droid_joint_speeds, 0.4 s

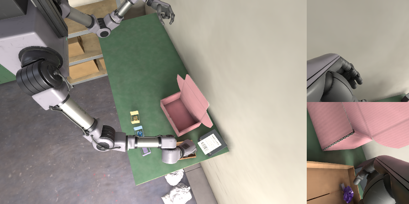R joints 14 27 62 54 -36 -71, 551 -492 38, 31 -29 -91, 81 58 9, 25, tips 15 19 124, 23 74 126, 5 44 75, -11 40 66, -27 38 59. L joints 27 17 105 57 -79 36, 600 189 392, 0 -81 -59, -100 0 0, 31, tips 15 -24 124, 23 -70 125, 5 -70 125, -11 -40 66, -27 -37 59. Torso joints 634. Base. Camera 332 -619 1057, 8 44 -90, 97 -25 -3

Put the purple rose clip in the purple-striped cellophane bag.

[0.06, -0.03, -0.15, 0.09, 0.05, -0.15, 0.73, 0.000, 0.000, 0.000, 0.000, 0.000, 0.000, 0.000, 0.000, 0.000, 0.000, 0.000, 0.000, 0.000, 0.000, 0.000, 0.00, 0.00, 0.00, 0.00, 0.00, 0.00, 0.68, 0.000, 0.000, 0.000, 0.000, 0.000, 0.000, 0.000, 0.000, 0.000, 0.000, 0.000, 0.000, 0.000, 0.000, 0.000, 0.000, 0.000, 0.000, 0.000]
